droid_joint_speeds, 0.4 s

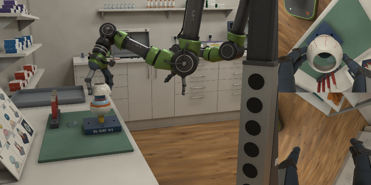R joints 0 7 88 0 -110 0, 538 -222 59, 42 0 -91, 91 0 42, 126, tips 0 -75 146, 12 74 147, -12 74 147. L joints 29 1 115 -37 -97 -122, 395 472 186, 0 0 -100, -14 99 0, 87, tips 0 53 145, 12 -51 147, -12 -51 147. Torso joints 789. Base. Camera -560 1181 448, 69 -68 -23, -71 -71 -2

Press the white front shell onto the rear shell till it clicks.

[0.00, 0.00, 0.00, 0.00, 0.00, 0.00, 0.00, 0.000, 0.000, 0.000, 0.000, 0.000, 0.000, 0.000, 0.000, 0.000, 0.00, -0.01, -0.01, 0.00, 0.02, 0.02, 0.43, 0.000, 0.000, 0.000, 0.000, 0.000, 0.000, 0.000, 0.000, 0.000, 0.000, 0.000, 0.000, 0.000]
